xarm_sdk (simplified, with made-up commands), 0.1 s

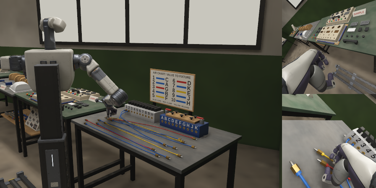R 378 -391 22, 9 7 -99, 89 -45 5, 15, tips 17 25 106, 17 68 107, 7 43 74, -10 40 66, -21 39 60. L 502 253 317, 0 0 -100, -100 0 0, 15, tips 17 -25 106, 17 -68 107, 6 -44 74, -10 -40 66, -21 -39 60. Base. Camera -1789 -329 728, 96 -15 -22, -15 -99 0
right.set_servo_cartesian([377.6, -390.9, 21.7, 177.3, -5.7, 63.6])
right.set_gripper_position(136)
right.move_thumb(16.9, 25.4, 105.8)
right.move_index(17.1, 68.4, 107.3)
right.move_middle(6.6, 43.1, 73.8)
right.move_ring(-9.7, 40.0, 66.0)
right.move_little(-21.0, 38.7, 59.8)
left.set_servo_cartesian([501.7, 253.4, 317.0, 180.0, 0.0, -90.0])
left.set_gripper_position(137)
left.move_thumb(17.0, -25.4, 106.3)
left.move_index(17.2, -68.3, 107.4)
left.move_middle(6.5, -43.5, 74.4)
left.move_ring(-10.0, -39.8, 66.2)
left.move_little(-21.0, -38.7, 59.5)
base.move(0.0, 0.0, 0.0)

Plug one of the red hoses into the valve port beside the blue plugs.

right.set_servo_cartesian([381.2, -384.6, -0.3, 176.1, -5.9, 64.2])
right.set_gripper_position(137)
right.move_thumb(17.0, 25.4, 105.8)
right.move_index(16.8, 69.1, 107.3)
right.move_middle(6.2, 43.4, 73.4)
right.move_ring(-9.7, 40.0, 65.9)
right.move_little(-20.8, 38.6, 59.9)
left.set_servo_cartesian([501.7, 253.5, 316.9, 180.0, -0.1, -90.0])
left.set_gripper_position(143)
left.move_thumb(16.4, -24.6, 106.3)
left.move_index(17.0, -68.7, 107.0)
left.move_middle(6.5, -43.5, 74.6)
left.move_ring(-10.0, -39.7, 66.2)
left.move_little(-20.6, -38.8, 59.6)
base.move(0.1, 0.1, 0.0)
